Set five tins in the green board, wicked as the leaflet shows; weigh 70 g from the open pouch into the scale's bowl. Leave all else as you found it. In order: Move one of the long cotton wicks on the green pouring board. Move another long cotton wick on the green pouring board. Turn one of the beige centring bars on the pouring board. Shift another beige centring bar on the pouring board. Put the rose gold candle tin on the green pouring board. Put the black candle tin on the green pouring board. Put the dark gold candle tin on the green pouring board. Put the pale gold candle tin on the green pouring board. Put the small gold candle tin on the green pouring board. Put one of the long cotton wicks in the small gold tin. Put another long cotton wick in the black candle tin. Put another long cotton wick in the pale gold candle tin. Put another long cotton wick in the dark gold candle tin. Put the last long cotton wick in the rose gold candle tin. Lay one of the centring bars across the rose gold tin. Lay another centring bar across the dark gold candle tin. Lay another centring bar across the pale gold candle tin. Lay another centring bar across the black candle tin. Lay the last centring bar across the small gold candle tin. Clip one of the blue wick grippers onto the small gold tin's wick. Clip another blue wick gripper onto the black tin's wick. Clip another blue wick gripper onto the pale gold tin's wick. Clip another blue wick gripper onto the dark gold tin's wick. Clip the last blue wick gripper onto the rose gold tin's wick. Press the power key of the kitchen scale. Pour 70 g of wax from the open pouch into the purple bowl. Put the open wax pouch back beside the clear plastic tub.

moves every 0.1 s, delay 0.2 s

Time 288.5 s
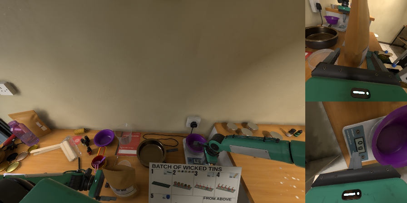C538 R582690336489599502514500599000e635577278 L459683302598522499499500400100e353603270 E518538

R506499497500500501500
hold
hold
hold
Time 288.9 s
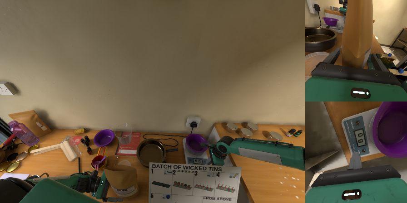C538 R586690335486599502515500599000e638577275 L463685302598519499499500400100e355607269 E518538

hold
hold
L499500499
hold
hold
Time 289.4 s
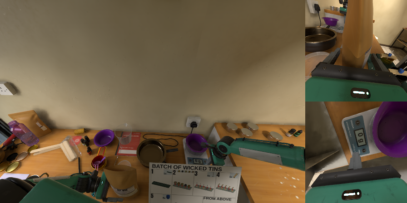C538 R586690335486599502515500599000e638577275 L463685302598519499499500400100e354607269 E518538

hold
L501499499500500500460
L501499499500500500460
L500499499500500500460
L500500498500500500460
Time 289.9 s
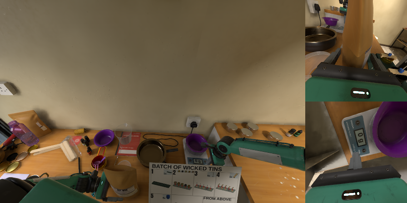C538 R586690335486599502515500599000e638577275 L463685302598519499499500400074e355607269 E518538

L500500498501500500490
L500500498501500500490
L500500498500500500490
L500500499500500500490
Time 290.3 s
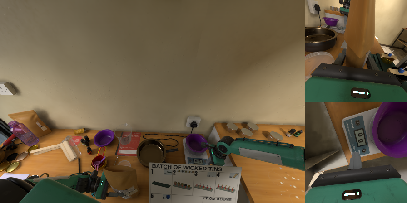C538 R586690335486599502515500599000e638577275 L463685302598519499499500400060e354607269 E518538

L500500499500500500490
L500500498500500500490
L501500498500500500490
hold
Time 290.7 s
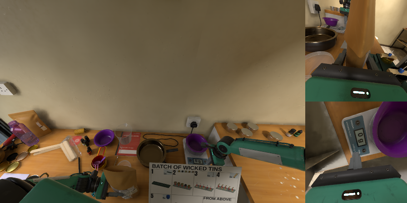C538 R586690335486599502515500599000e638577275 L463685302598519499499500400059e354607269 E518538

hold
hold
hold
hold
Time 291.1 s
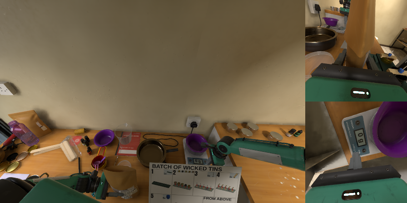C538 R586690335486599502515500599000e638577275 L463685302598519499499500400059e355607269 E518538

hold
hold
hold
hold
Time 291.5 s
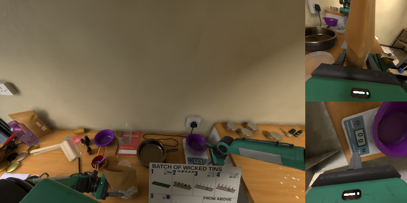C538 R586690335486599502515500599000e638577275 L463685302598519499499500400058e355607269 E518538

hold
hold
hold
hold
